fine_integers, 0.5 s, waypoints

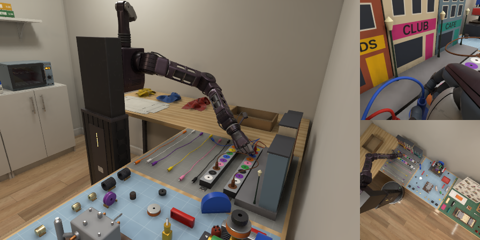R 129 -720 40, 31 -57 -76, -85 -52 4, 4, tips 16 28 90, 15 52 91, 6 38 53, -8 37 47, -18 35 42. Base. Camera -732 -964 490, 75 56 -35, 61 -79 3
12874,-72036,4032,23087,-12723,8288,447,1604,2794,8973,1528,5173,9127,561,3828,5267,-839,3656,4690,-1839,3475,4242,0,0,0

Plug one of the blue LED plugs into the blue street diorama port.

12512,-71790,5102,25292,-14493,4559,792,1503,2498,9067,1523,5320,9129,561,3828,5767,-837,3451,5346,-1744,3273,4778,1,-3,-1
